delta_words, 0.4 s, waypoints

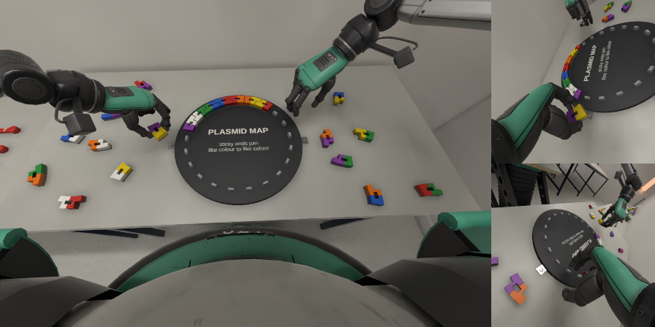R 163 359 348, 0 100 2, -92 1 -38, 47, tips 14 16 124, 24 78 126, 6 78 125, -10 40 66, -21 39 59. L -225 364 275, -1 100 0, -73 -1 -68, 25, tips 15 -26 124, 23 -66 126, 6 -66 125, -10 -42 56, -22 -42 51. Base. Head -2 58. Camera 442, 0 90 44, 100 0 0

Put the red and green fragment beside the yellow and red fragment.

R right 104 down 1 near 72 cw 37 tipleft 1 open 1t500500500i500500500m500500500r500500499l500500500 L right 49 down 5 away 12 cw 38 close 15t502477493i499513496m499511496r500500500l500500500 B500500500
